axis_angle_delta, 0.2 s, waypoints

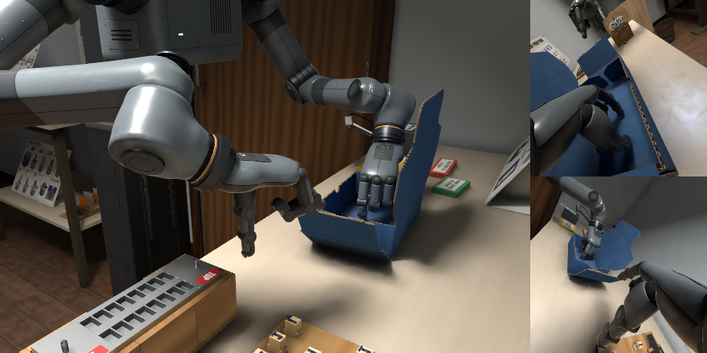R 468 -265 123, 19 29 -94, 52 78 34, 71, tips 17 -12 122, 29 106 124, 6 44 75, -13 40 67. L 475 62 19, 0 0 -100, -20 98 0, 24, tips 17 -19 123, 26 -74 125, 6 -44 75, -13 -40 66. Base. Camera 718 -705 376, -51 79 -34, 84 54 -1

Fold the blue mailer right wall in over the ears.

right position: 0.8 2.9 0.6; rotation: 0.83 -0.48 -0.28 2.4; gripper: 5.4; thumb: 0.0 1.3 0.2; index: -0.1 -1.3 0.2; middle: 0.0 0.0 0.0; ring: 0.0 0.0 0.0
left position: -0.1 0.2 -1.2; rotation: 0.39 0.28 -0.88 0.3; gripper: 2.3; thumb: -0.1 -0.1 0.0; index: 0.0 0.0 0.0; middle: 0.0 0.0 0.0; ring: 0.0 0.0 0.0
base: 0.0 0.0 0.0
